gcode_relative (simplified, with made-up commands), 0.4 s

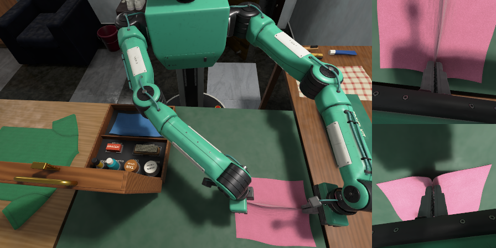R 754 148 39, 5 25 -97, -99 16 -1, 3. L 790 356 39, -5 -25 -97, -99 16 1, 3. Base. Camera 908 -3 767, -56 -3 -83, 3 100 -6

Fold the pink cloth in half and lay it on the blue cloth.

T1 G91 G1 X-13.4 Y-14.9 Z86.4 A0.0 B0.0 C0.0 S5.5
T2 G91 G1 X-13.1 Y-14.6 Z86.6 A0.0 B0.0 C0.0 S5.3
